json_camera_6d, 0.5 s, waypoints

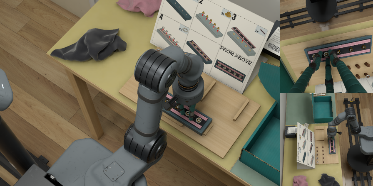R 169 67 1634, 9 49 87, -99 -6 14, 29. Camera 2362, -8 -50 -86
{"arm": {"position": [0.169, 0.067, 1.634], "rotation": [-0.122, 0.867, -0.482, -0.988, -0.062, 0.138], "gripper": 0.029}}

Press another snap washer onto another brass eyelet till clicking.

{"arm": {"position": [0.158, 0.003, 1.656], "rotation": [-0.130, 0.869, -0.477, -0.987, -0.069, 0.143], "gripper": 0.030}}
